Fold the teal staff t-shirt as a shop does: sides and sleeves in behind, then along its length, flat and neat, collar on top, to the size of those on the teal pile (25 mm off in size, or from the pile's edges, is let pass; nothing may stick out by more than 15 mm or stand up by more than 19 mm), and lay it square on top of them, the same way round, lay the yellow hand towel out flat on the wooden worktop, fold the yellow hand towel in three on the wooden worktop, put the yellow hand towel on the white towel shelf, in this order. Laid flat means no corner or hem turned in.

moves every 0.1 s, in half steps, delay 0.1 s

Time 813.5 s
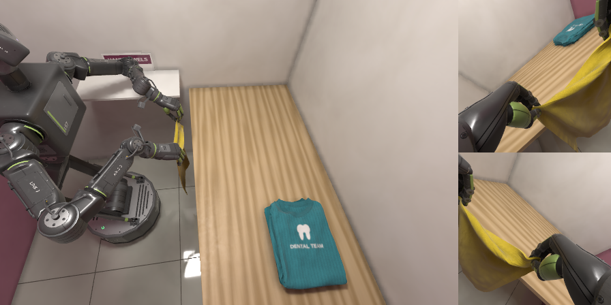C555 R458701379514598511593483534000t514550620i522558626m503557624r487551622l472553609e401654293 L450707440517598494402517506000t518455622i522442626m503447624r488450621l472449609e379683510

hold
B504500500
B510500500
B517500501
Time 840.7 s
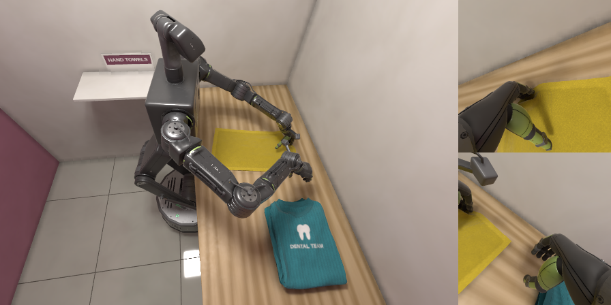C555 R601724375500600505599500517047t515516624i521577625m504578625r487578622l472580609e524659315 L601748437482597484415476453096t515512623i521395625m504394625r487394621l472396602e531692486

Lm500499501
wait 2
L498502504501504502500
L498502508499512503500m501498500
L501502512498516501500
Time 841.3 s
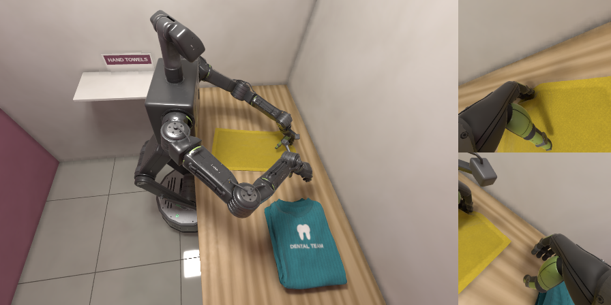C555 R601724375500600505599500517047t515516624i521577625m504578625r487578622l472580609e524659315 L601748437481597485414477455096t515512623i521395625m504395626r487394621l472396602e531692487

L502502513498516501500
L501502512499518503500m500496499
L501500512499518503500
L502502513498518501500m500495499
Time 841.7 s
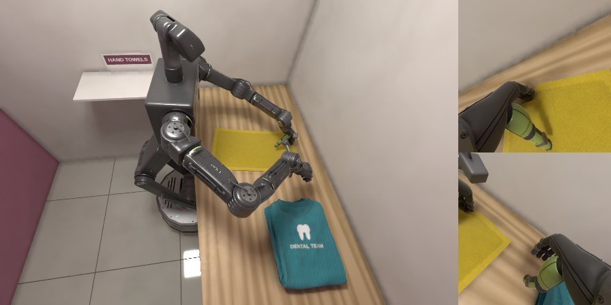C555 R601724375500600505599500517047t515516624i521577625m504578625r487578622l472580609e524659315 L601748439479597487409476466096t515512623i521395625m504395626r487394621l472396602e531692490

L502502513498518501500
L500500514501518502500
L502500513501518502500
L502502513498516501500m499497500
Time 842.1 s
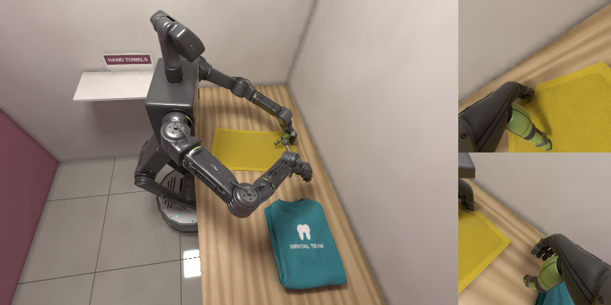C555 R601724375500600505599500517047t515516624i521577625m504578625r487578622l472580609e524659315 L602748442478597491405476479096t515512623i521395625m505393625r487394621l472396602e530691492

L502502513498516501500
L502502513498516501500
L503500512499516503500
L503502512501516502500
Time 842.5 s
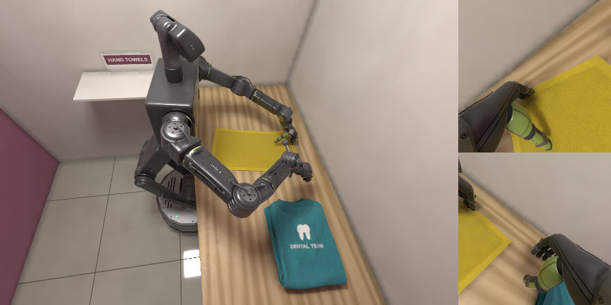C555 R601724375500600505599500517047t515516624i521577625m504578625r487578622l472580609e524659315 L603748444477597493403476491096t515512623i521395625m504394625r487394621l472396602e530690494

L503502512500516500500
L502500513499516503500
L502500513499516503500
L505502514500516500500
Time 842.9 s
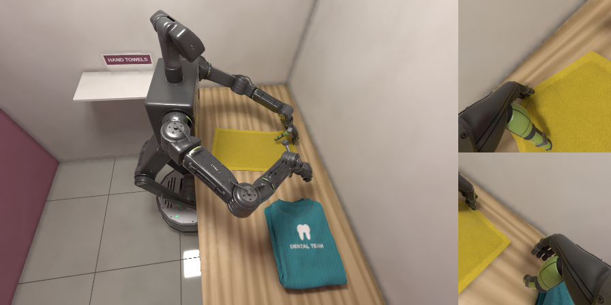C555 R601724375500600505599500517047t515516624i521577625m504578625r487578622l472580609e524659315 L604748446476597496403476503096t515512623i521395625m504393625r487394621l472396602e530690496

L505502514500514500500
L502500511499512503500
hold
hold
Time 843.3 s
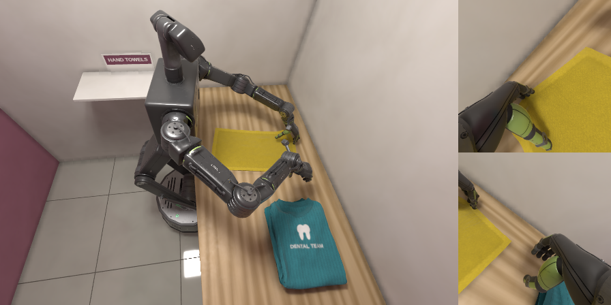C555 R601724375500600505599500517047t515516624i521577625m504578625r487578622l472580609e524659315 L605748448476597498404476512096t515512623i521395625m504393625r487394621l472396602e531689496

hold
hold
L497490502500500500500
L498482504
L497474507m499499500
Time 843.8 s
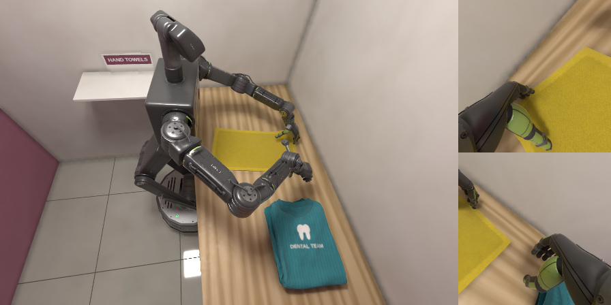C555 R601724376500600505599500517047t515516624i521577625m504578625r487578622l472580609e524659315 L605747448476597498404476512096t515512623i521395625m504391625r487394621l472396602e531689497

L497470509m500502500
L496468519499500498500m500503500
L495470528499502496500
L492474542498504494500
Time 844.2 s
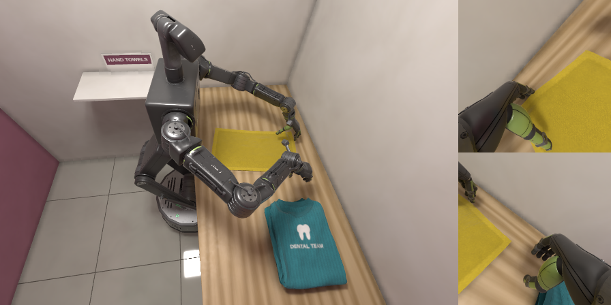C555 R601724375500600505599500517047t515516624i521577625m504578625r487578622l472580609e524659315 L605740453478597498403478513096t515512623i521395625m504393625r487394621l472396602e530687502

L491480550498504494500
L493486553499502496500
L493490551
L494494541499502498500
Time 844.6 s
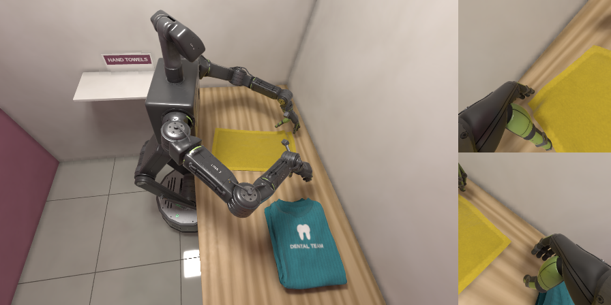C555 R601724376500600505599500517047t515516624i521577625m504578625r487578622l472580609e524659315 L604737464480598498403481515096t515512623i521395625m504394625r487394621l472396602e526687511

L496496529
L497496517501500497500
hold
L497498499500500500500
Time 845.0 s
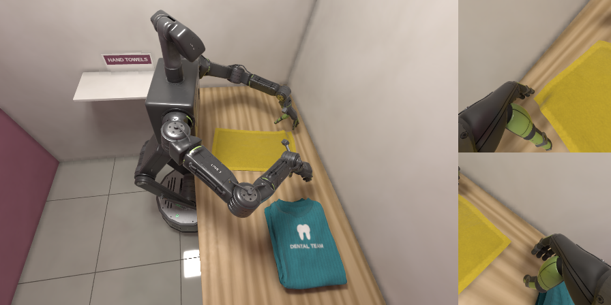C555 R601724376500600505599500517047t515516624i521577625m504578625r487578622l472580609e524659315 L604737467482598498403482515096t515512623i521395625m504394625r487394621l472396602e524687514

hold
hold
L498502497
L496506491500498500500
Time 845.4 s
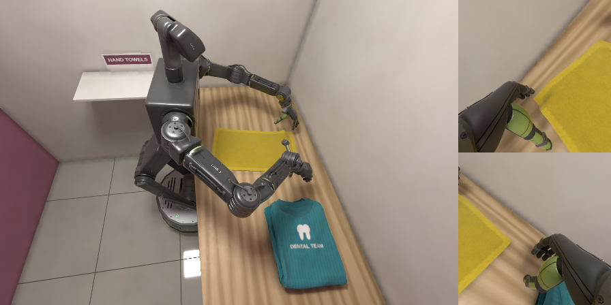C555 R601724376500600505599500517047t515516624i521577625m504578625r487578622l472580609e524659315 L603738466482598498403482515096t515512623i521395625m504394625r487394621l472396602e524687514

L494512485500494500500
L495516482500494500500
L494520485499494498500
L495524489499492498500
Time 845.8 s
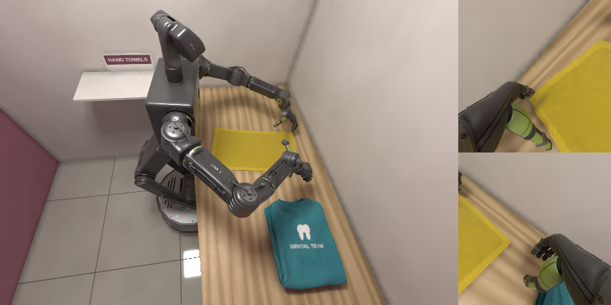C555 R601724376500600505599500517047t515516624i521577625m504578625r487578622l472580609e524659315 L603741463482598497402482511096t515512623i521395625m504394625r487394621l472396602e524689511

L495526493
L496524498
L497518499
L497512499
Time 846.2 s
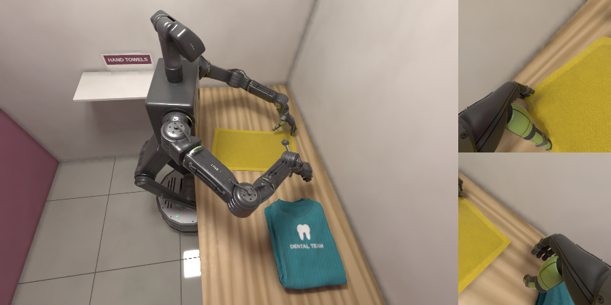C555 R601724376500600505599500517047t515516624i521577625m504578625r487578622l472580609e524659315 L602747462482598496402482509096t515512623i521395625m504394625r487394621l472396602e523691510

L497506499
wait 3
L498498501
L498500501
L498502501
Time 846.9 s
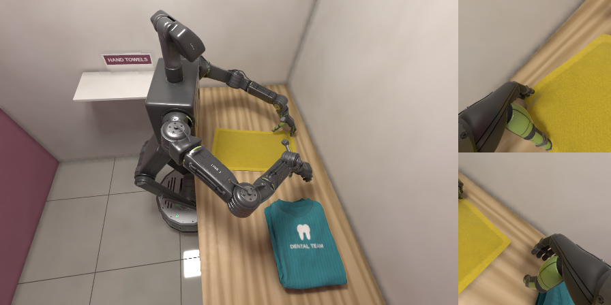C555 R601724376500600505599500517047t515516624i521577625m504578625r487578622l472580609e524659315 L602748462482598496402482509096t515512623i521395625m504394625r487394621l472396602e523692510

L498502501
L498502501
L497502499
L497502499
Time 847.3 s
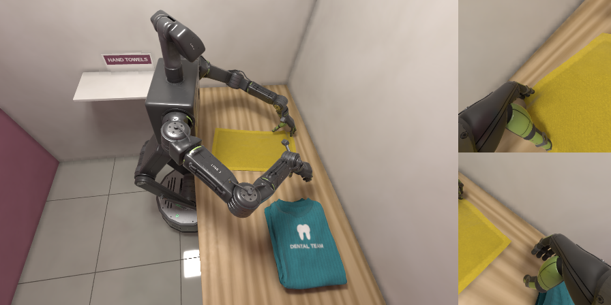C555 R601724376500600505599500517047t515516624i521577625m504578625r487578622l472580609e524659315 L603749462482598496402483509096t515512623i521395625m504394625r487394621l472396602e523692509

L498502501
Lm501500500
L498502501
L500502500
L503502501m501499501
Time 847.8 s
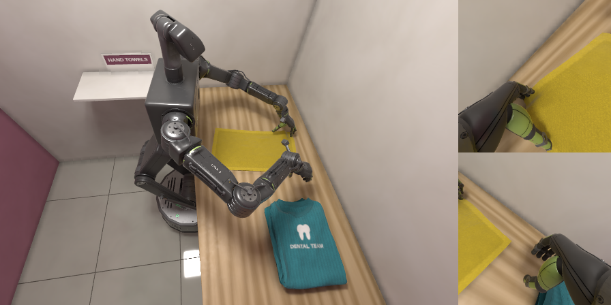C555 R601724376500600505599500517047t515516624i521577625m504578625r487578622l472580609e524659315 L603749462483598496402483509096t515512623i521395625m504395625r487394621l472396602e523692509

L506502501m501498501
L506502501
L506502501m500496500
L506502501
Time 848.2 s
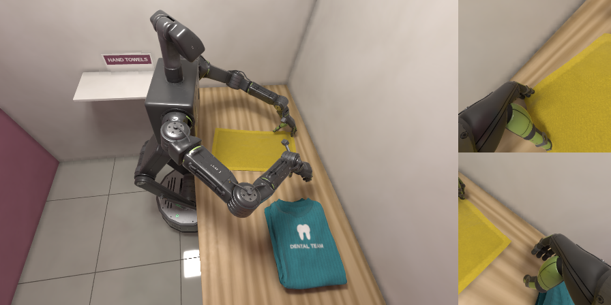C555 R601724376500600505599500517047t515516624i521577625m504578625r487578622l472580609e524659315 L605749462483598496402483509096t515512623i521395625m505396626r487394621l472396602e524692508

L506502501m499495499
L506502501
L506502501m499495499
L504500502
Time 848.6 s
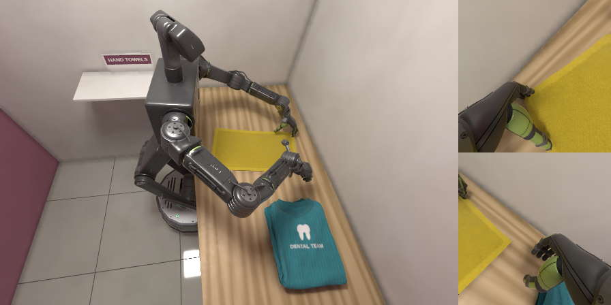C555 R601724376500600505599500517047t515516624i521577625m504578625r487578622l472580609e524659315 L606749462483598496402483509096t515512623i521395625m504394625r487394621l472396602e525692506

L501500502
Lm499497500
hold
hold
L498492501
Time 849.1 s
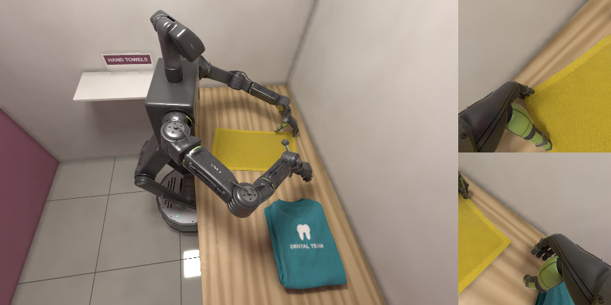C555 R601724376500600505599500517047t515516624i521577625m504578625r487578622l472580609e524659315 L607749462483598496402483509096t515512623i521395625m504393625r487394621l472396602e525691506

L498484504t500495501i500506501m500505500r500507500l500504502
L499474506t500488501i500512501m500513500r500513500l501509505
L497466507t500487501r500513500
L495460513499502496500t500487500i500506499m500512500r500513500
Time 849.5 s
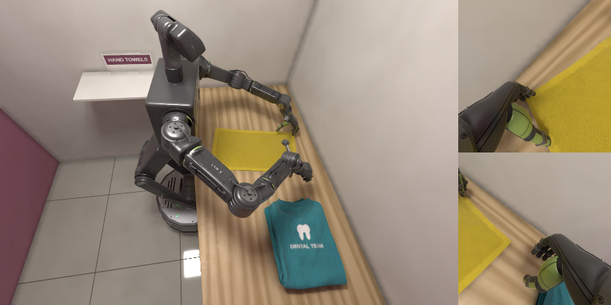C555 R601724376499600505599500517047t515516624i521577625m504578625r487578622l472580609e524659315 L607745462482598496402483509082t515502624i521407627m504403625r488405621l472403606e526690508

L493458522500502493500t500489500i500507499m500512500r500506500l500508503
L490460531499502491500t500494500i500508499m500510500r500506500l500508503
L490464538499502491500t500495500i500503500m500505500r500504500l500507502
L490472543498502494500t500499500m501500500
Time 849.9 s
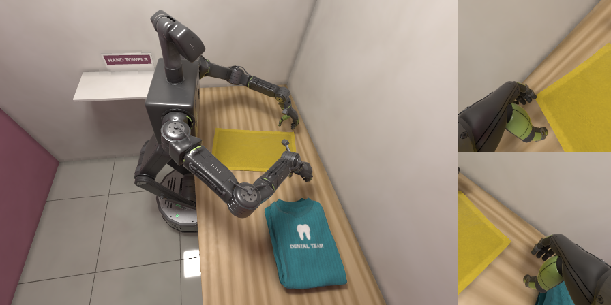C555 R601724376500600505599500517047t515516624i521577625m504578625r487578622l472580609e524659315 L606737469488599496401489511063t515492624i521414625m504414625r488413621l473411609e522688516

L489480541499502496500t500492500i500502500m500501500
L491486533499502496500t500499500i500503500
L493490524t500492500i500504500m500503500
L495494513t500503500i500501500m500501500
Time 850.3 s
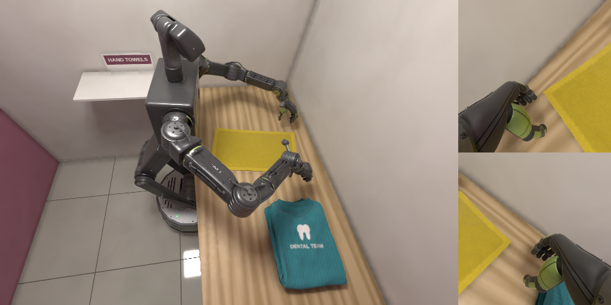C555 R601724376500600505599500517047t515516624i521577625m504578625r487578622l472580609e524659315 L604733476491600495401492512058t515488624i521416625m504415625r488415621l473413609e518687522

hold
hold
hold
R502498506t500506500i500494500m500495500r500495500l500495500 L502498496t500494500i500506500m500506500r500506500l500506500
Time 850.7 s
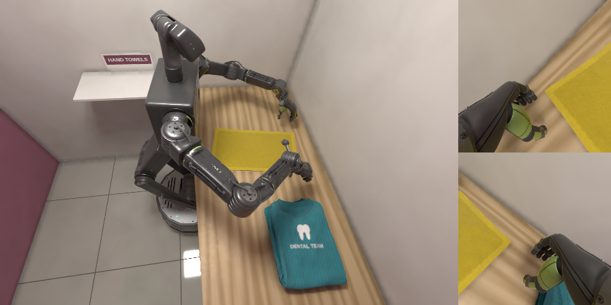C555 R601724376500600505599500517047t515516624i521577625m504578625r487578622l472580609e524659315 L604733477491600495401492512059t515490624i521416625m504416625r488415621l473413609e518687522

R505500514i500490500l500490500 L506498491501502497500t500488500i500512500m500512500r500512500l500512500
R509504523500502500500t500506500i500495500m500495500r500495500 L510500486t500488500i500512500m500512500r500512500l500511500
R512508528500504500500t500505500i500495500m500495500r500494500l500496500 L514502481499500496500t500489500i500511500m500512500r500512500l500511500
R514512534500504500500t500504500m500495500r500494500l500498500 L517502479499500496500t500497500i500505500m500505500r500505500l500504500
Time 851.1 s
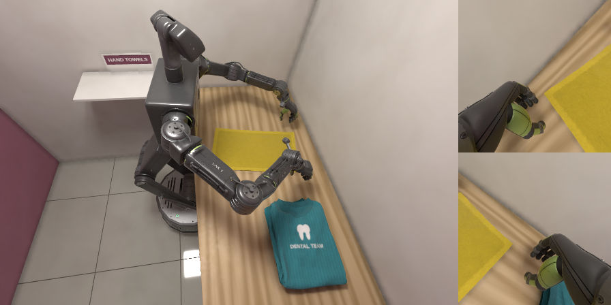C555 R603725380499600505599500516034t515522625i521570625m504572625r487572622l472571609e527661319 L607734474493600496401494513035t515478624i521429625m504428625r488428621l473425609e520688519

R516514535500504500500t500501500i500499500m500499500 L517506479499500496500t500498500i500504500m500504500r500504500l500504500
R516516535502506499500t501511498i500494499m500497499 L517506479499500496500i500501500m500501500l500502500
R515518536t500501500i500499500m500499500 L517508479501502494500t501492498i500505499m500503499
R514520534499504498500t501510498i500495499m500496499 L514510478500502493500t500497500i500501500m500501500
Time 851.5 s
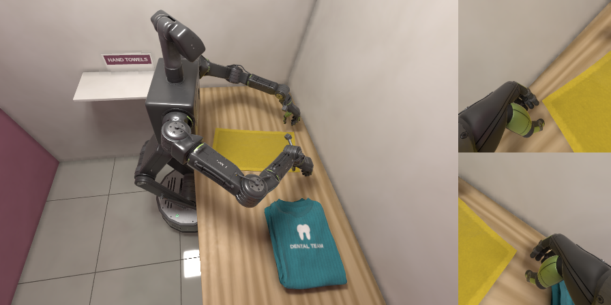C555 R607729388499600506599500512022t516530624i521565625m504568625r487568622l472570610e532664327 L611736469496600496401497513028t515476624i521433625m504432625r488432621l472429609e523689515

R515520533499506498500t499497501i500502501m500499501 L511512480t501491498i500505499m500503499
R514522531 L510512486499500496500t500503500i500499500m500499500
R513522530500504500500e519510542 L511510485499500496500t500502500i500498500
R512524528i500501500 L510514486
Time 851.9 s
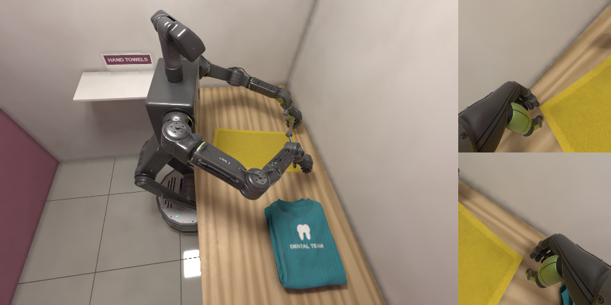C555 R611734395500600505600500509025t515527625i521567626m504567626r487568622l472570610e536667335 L614739465500600495401500514024t515473623i521434625m504433625r488432621l472430609e524690511

R512526525t500499500 L509514489t500501501
R510528522 L506514491
R507524517501500497500 L503514493
R503518512m500500499 L501512494
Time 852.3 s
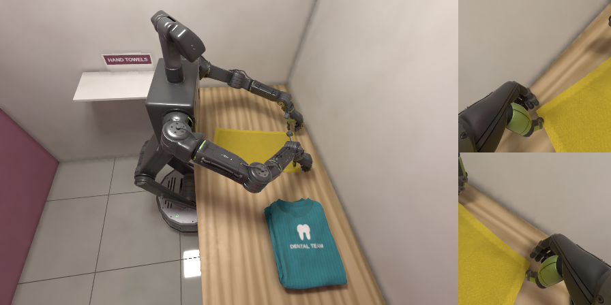C555 R614741400500600505600500508026t515527625i521567626m504567626r487568622l472570610e538671342 L616743463500600495401500514026t515474624i521433625m504432625r488432621l472430609e525691507

R503512508 L499506496
R501506504 L499502498
hold
hold
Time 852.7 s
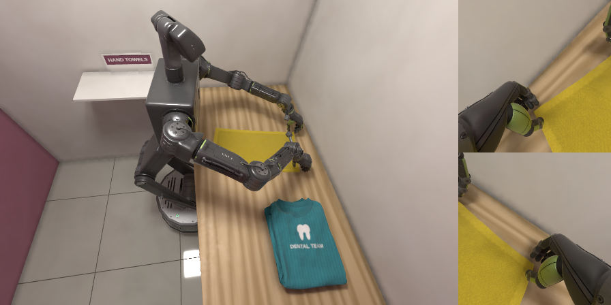C555 R615743401501600506600499508026t515527625i521567626m504567625r487568622l472570610e538672344 L617744463500600495401501514026t515474624i521433625m504432625r488432621l472430609e525692506

hold
hold
hold
R497496495
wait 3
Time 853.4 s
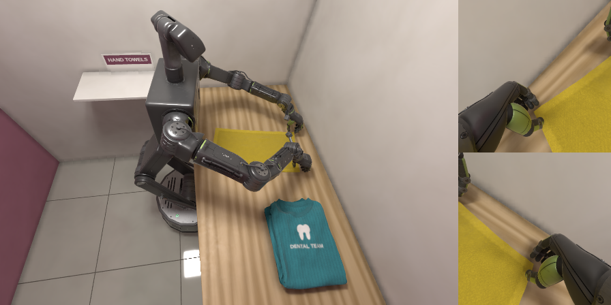C555 R615743401501600506600499508026t515527625i521567626m504567625r487568622l472570610e538672343 L617744463500600495401501514026t515474624i521433625m504432625r488432621l472430609e525692507

R497502499 L498500501
R497504499 L498504501
R496508501 L497508499
R496510501 L497510499
R496512501 L499512498e503498493
